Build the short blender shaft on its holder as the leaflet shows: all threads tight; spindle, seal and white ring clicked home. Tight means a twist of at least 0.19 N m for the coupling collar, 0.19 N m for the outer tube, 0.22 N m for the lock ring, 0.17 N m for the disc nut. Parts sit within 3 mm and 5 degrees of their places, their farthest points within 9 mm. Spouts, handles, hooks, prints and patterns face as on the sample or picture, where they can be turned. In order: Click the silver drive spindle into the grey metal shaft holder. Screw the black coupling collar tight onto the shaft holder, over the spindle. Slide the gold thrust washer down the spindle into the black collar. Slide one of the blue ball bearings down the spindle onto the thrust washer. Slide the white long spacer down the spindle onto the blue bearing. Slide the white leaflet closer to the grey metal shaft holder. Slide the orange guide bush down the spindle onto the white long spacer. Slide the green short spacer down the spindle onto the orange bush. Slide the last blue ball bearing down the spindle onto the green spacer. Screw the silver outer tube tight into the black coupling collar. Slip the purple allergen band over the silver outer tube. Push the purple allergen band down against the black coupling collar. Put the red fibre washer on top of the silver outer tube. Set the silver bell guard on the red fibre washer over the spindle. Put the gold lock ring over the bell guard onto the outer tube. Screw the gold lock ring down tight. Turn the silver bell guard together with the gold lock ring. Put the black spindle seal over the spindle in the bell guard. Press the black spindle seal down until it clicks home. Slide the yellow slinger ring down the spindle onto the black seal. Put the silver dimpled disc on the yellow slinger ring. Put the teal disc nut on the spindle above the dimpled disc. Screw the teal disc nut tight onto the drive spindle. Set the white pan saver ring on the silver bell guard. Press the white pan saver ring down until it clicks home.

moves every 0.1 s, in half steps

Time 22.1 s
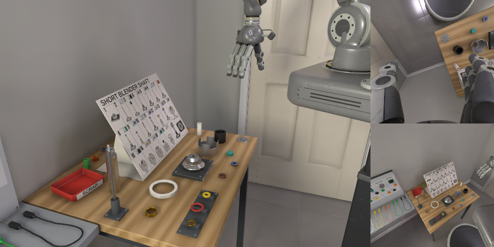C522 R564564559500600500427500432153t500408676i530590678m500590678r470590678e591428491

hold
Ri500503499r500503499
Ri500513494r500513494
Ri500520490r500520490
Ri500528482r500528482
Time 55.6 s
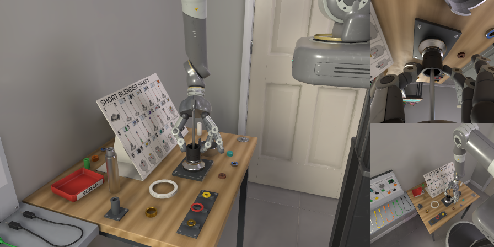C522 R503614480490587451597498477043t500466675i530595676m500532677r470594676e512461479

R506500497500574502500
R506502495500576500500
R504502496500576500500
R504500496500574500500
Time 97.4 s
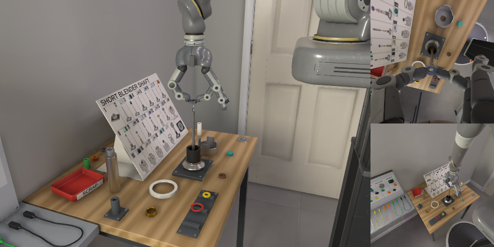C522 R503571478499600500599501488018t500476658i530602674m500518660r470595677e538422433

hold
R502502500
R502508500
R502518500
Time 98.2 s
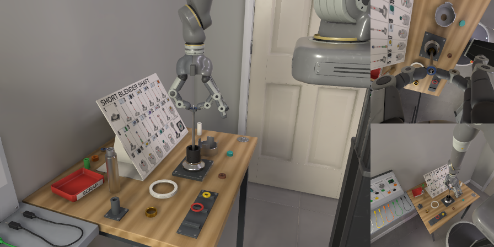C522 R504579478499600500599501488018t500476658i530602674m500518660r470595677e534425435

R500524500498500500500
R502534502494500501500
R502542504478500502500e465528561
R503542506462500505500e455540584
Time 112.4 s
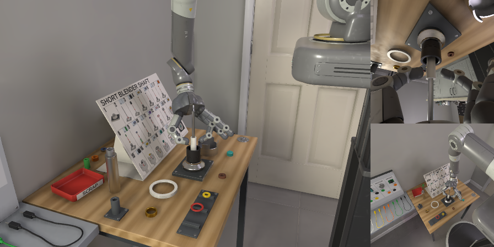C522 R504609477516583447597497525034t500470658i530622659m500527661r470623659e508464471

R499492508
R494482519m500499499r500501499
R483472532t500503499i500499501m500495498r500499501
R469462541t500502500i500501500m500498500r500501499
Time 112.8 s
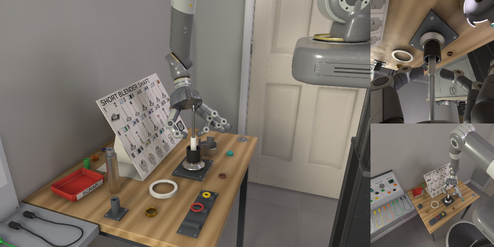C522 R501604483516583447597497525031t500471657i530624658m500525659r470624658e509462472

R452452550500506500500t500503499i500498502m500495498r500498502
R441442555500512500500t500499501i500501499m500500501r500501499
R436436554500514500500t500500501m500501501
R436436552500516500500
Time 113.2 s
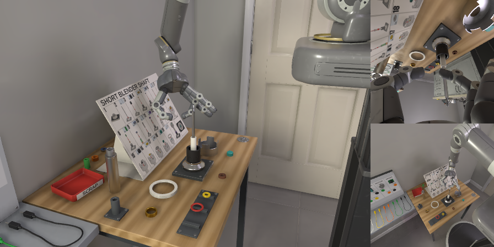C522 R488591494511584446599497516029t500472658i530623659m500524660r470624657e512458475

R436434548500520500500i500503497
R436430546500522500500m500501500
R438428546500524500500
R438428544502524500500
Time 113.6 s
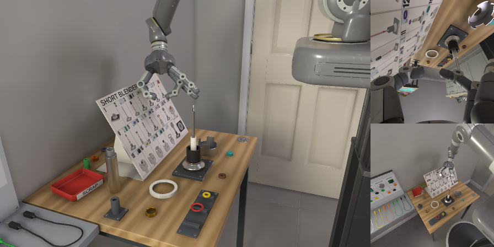C522 R474575504503584446600496499030t500472658i530622659m500525660r470625657e514455478

R434432544514524495500
R430436544527524488500
R424444545536522479500
R422458547540520472500
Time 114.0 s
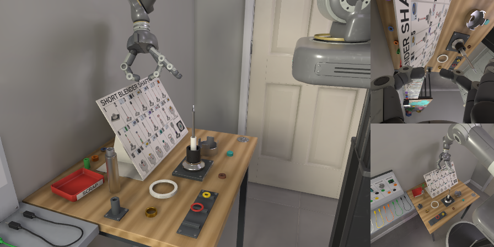C522 R458562515505593465597487479031t500472658i530622659m500526660r470625657e513455472

R430478544536516473500
R443494539530512477500
R453502532526510480500
R466510521523506482500
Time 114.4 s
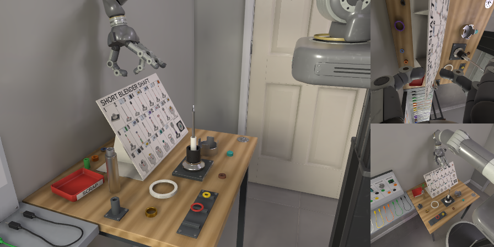C522 R446560523520597485591476466031t500472658i530622659m500526660r470625657e507470472

R481518514517502486500
R493514507
hold
hold
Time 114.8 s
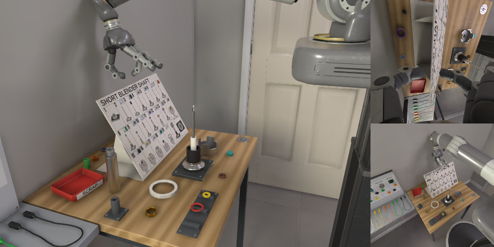C522 R444562525524596490590474464031t500472658i530622659m500526660r470625657e505478474

hold
hold
hold
R502508500
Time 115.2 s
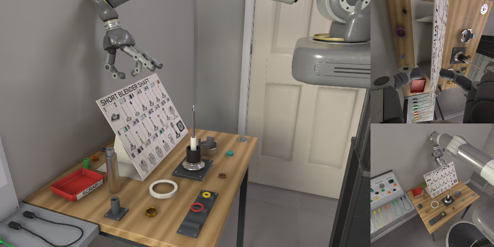C522 R444562525524597490590474464031t500472658i530622659m500526660r470625657e505478473

R506518497
R508528495
R510534497
R510536497
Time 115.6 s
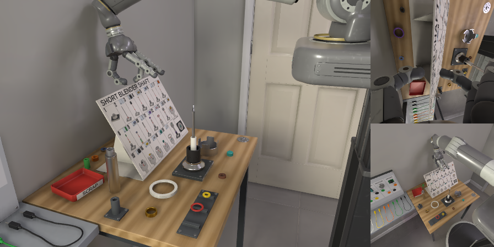C522 R446569524524596490590474464031t500472658i530622659m500526660r470625657e505479472

R510536495
R508530495
R506522495t500505500i500502498m500496500
R504510500502498500500m500495500
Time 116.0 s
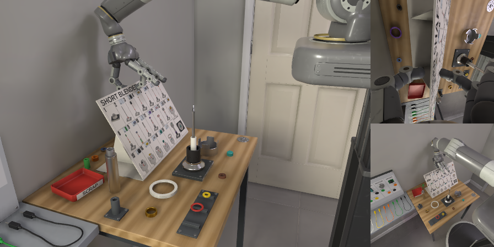C522 R447575523524596490590474465027t500474658i530622660m500524660r470625657e504480470

Rt500505500m500495500
Rt500504500i500503497m500495500
Rm500495500
Rt500503500m500495500
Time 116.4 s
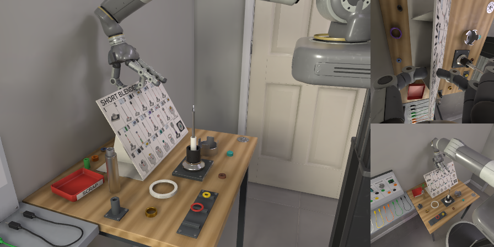C522 R447575523524597491590474465017t500478659i530621660m500518660r470625657e504480470

Rt500504500m500495500
Rt500504499m500495500
Rt500504499m500495500
R504500502t500504499m500495500
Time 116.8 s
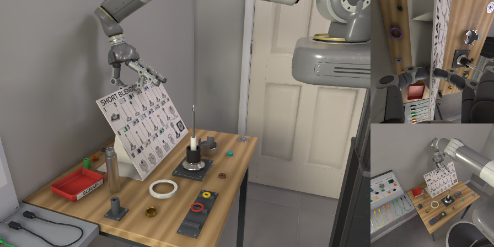C522 R448575523524597491590474465008t500482658i530621660m500513660r470625657e504480470

R510500505t500504500m500499500
R515500507t500504500
R519500508t500504500
R521500510t500500499i500503497m500496498r500499501
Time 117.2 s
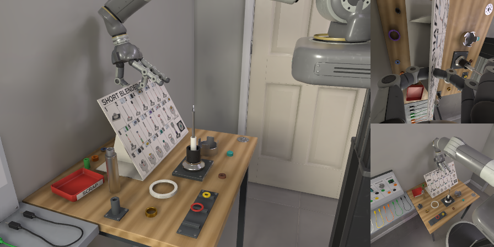C522 R451575525524597491590474465003t500486658i530621660m500512660r470625657e504478469

R523500510t500501498i500500499m500493497r500494505
R519500508t500502497i500496503m500491496r500493506
R513498507i500493505m500494497r500492506
R510498499t500505497i500494504m500494497r500492506
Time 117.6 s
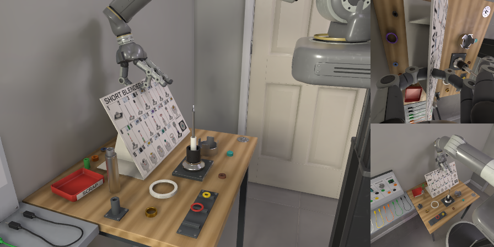C522 R454575526524597491590474465001t500484657i530611668m500509659r470617663e504475468

R507500491t500505498i500497502r500492506
R507500483i500499500r500492505
R506500479r500492505
R508500477r500492505
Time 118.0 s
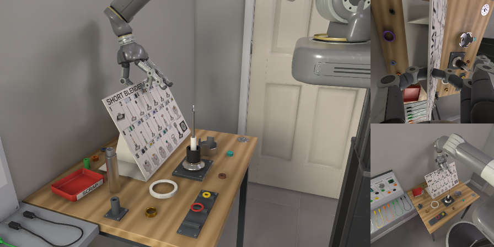C522 R456575523524597491590474465000t500485657i530603673m500509659r470607669e504473465

R508500477r500492505
R506502481r500492505
R505502486r500492504
R503500492
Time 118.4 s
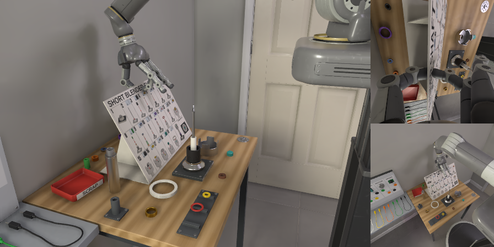C522 R457575519525596491590474465001t500485657i530602674m500509659r470598675e505471461

hold
Rr500497501
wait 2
R502500504
R507500507
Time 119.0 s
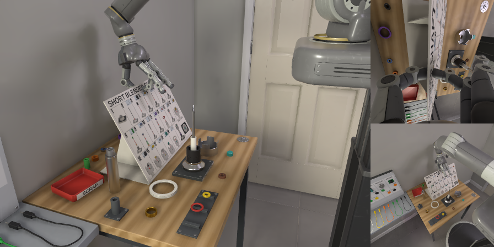C522 R458575519525596491590474465001t500485658i530602674m500509659r470594676e505470461

R509500511
R509500511
R504500504
R501500494
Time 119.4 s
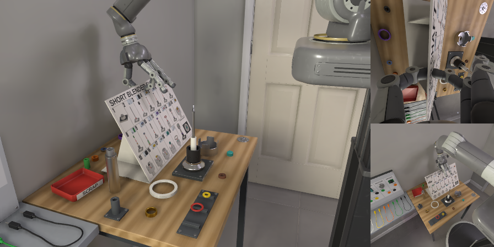C522 R459575521525596491590474465001t500485658i530602674m500509659r470594676e505470461

R499500488
R499500486
R499500490
hold
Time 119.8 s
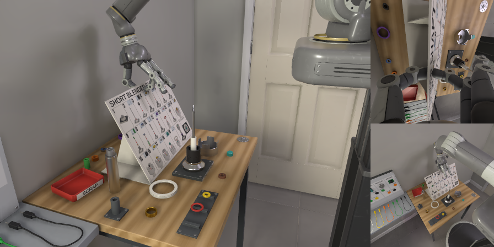C522 R459575519525596491590474465000t500485658i530602674m500509659r470594676e505469460

hold
hold
R504500504
R507500509
R509500515
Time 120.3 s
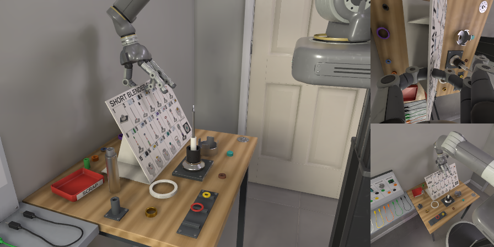C522 R459575520525596491590474465000t500485658i530602674m500509659r470594676e505469460

R512500519
R512500517
R509500511
R504500500
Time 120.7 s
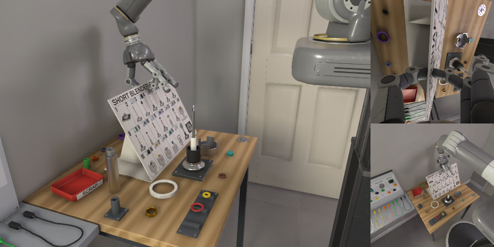C522 R462575523525596490590474465001t500485658i530602674m500509659r470594676e505469462

R499500490
R497500486
R499500486
R499500490
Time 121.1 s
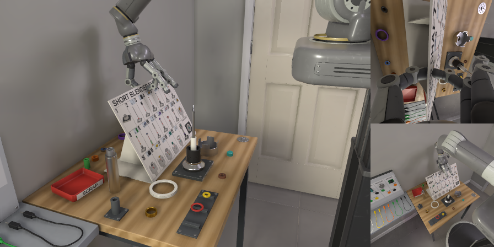C522 R461575520525596491590474465001t500485658i530602674m500509659r470594676e505468460

hold
hold
hold
Rt500504498i500505497m500496498
Rt500501499i500502499m500498499
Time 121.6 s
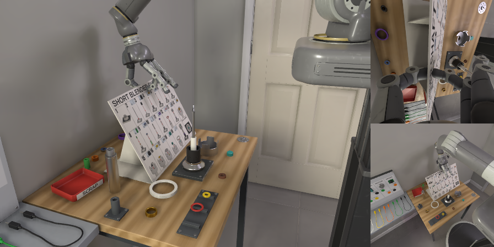C522 R461575520525596491590474465001t500485658i530602674m500509659r470594676e505468460

Rt500499500i500501500m500501500
Rt500498500i500499501m500502500
Rt500496500m500504500
Rt500495500m500505500
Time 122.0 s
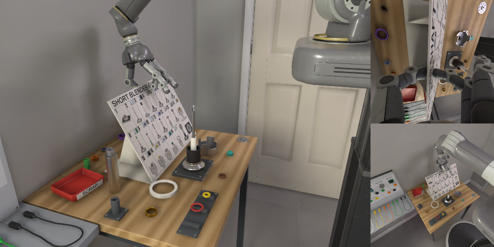C522 R461575520525597491590474465006t500482658i530602674m500511659r470594676e505468460

Rt500489501i500509494m500511500r500514493
Rt500489501i500512492m500510501r500517491
Rt500490500i500518487r500517490
Ri500512491r500516489
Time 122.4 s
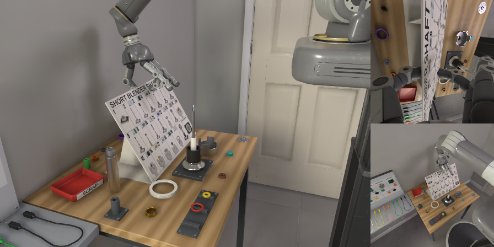C522 R461575520524597491590474465027t500471658i530611668m500521660r470611667e505468460

Rt500500499i500509493r500514490
Rt500504500m500501500r500511492
R500498500t500505500i500505496
R498488500t500504500i500512490r500502498
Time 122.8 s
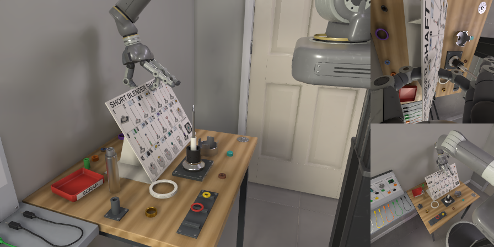C522 R461574520524597491590474465026t500473658i530615665m500522660r470623658e505468460

R494478503t500503500
R492470505i500508493r500502498
R492466505t500502500r500503497
R490460503t500502499
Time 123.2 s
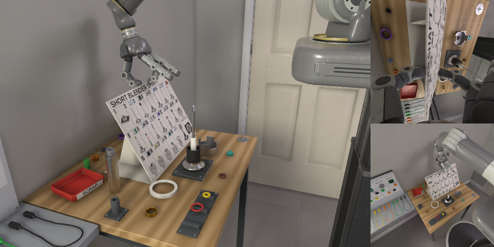C522 R459568521524597491590474465025t500475658i530624657m500522660r470622659e506466460

R490454503500496500500
R492460501500474500500
R494474497498448502500t500499500
R495488488498432502500t500499500
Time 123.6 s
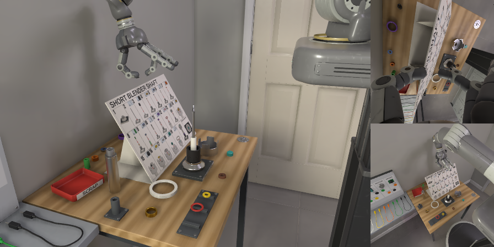C522 R457560520525597497596475491024t500476658i530624657m500522660r470622659e508461459

R497494486498426502500t500496500m500504500
R498498482496426502500
R499500484496426502500m500503500
R499502484496424502500
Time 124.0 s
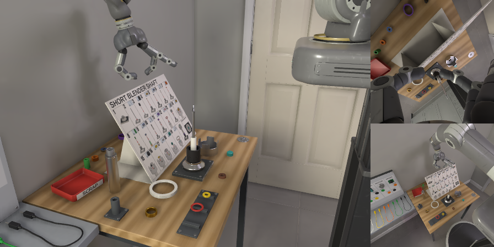C522 R457560517522597508586477546030t500472658i530624657m500526660r470622659e511453454

R500502482496424500500
R500500480496426500500
R498500482496426500500
R499500484496424498500
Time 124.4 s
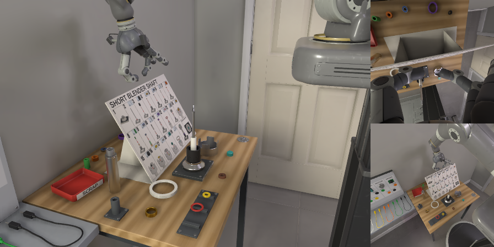C522 R457560513515598516545479587031t500472657i530624657m500526660r470622659e515445452

R501500484494426499500
R501500484494426499500
R499500484496424498500
R499498484498426496500
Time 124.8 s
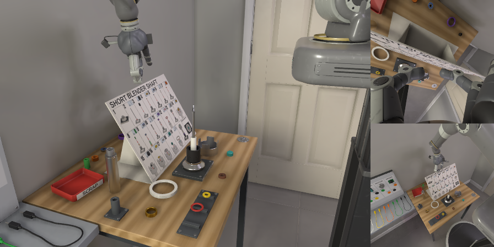C522 R456561510506598518489483598031t500472657i530624657m500526660r470622659e521438454

R499498484498426496500
R499500486498426496500
R501500486497426494500
R499498486497424494500
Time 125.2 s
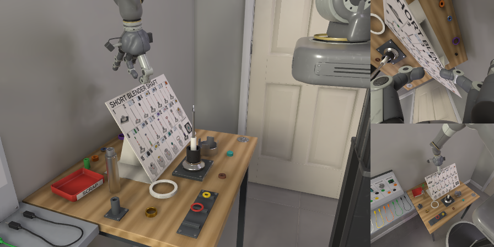C522 R456560506499598518436486575031t500472657i530624657m500526660r470622659e525432458

R497498486498424496500
R499500486500426496500
R499498486502426496500
R499500484501426494500
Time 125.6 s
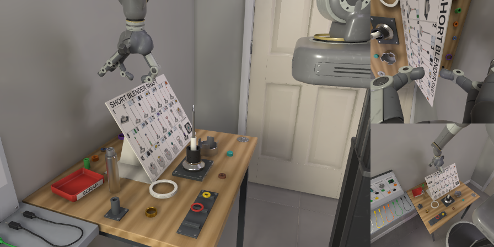C522 R455560503492598517404488527031t500472657i530624657m500526660r470622659e530428464

R497498484502426496500
R499500486502424496500
R499500486504424496500
R499500484504426498500
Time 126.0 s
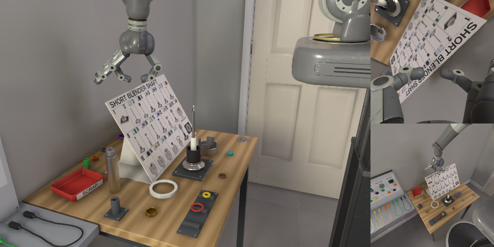C522 R455560499487598513405492469031t500472657i530624657m500526660r470622659e534426470

R496500482504426498500
R496500482504424498500
R498502482504424500500
R496502480504426502500
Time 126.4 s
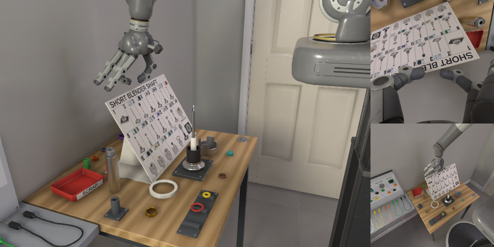C522 R454560495482598507439495421031t500472657i530624657m500526660r470622659e538425477

R496500476504426502500
R496500472504424500500
R493500468504426502500
R491500467502432502500
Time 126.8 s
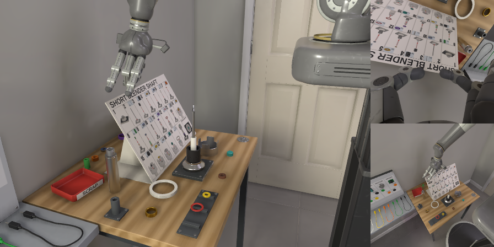C522 R452560488479598500491498400031t500472657i530624657m500526660r470622659e540427485

R491498465500440502500
R491498471500456502500
R492496481500472502500
R497498488
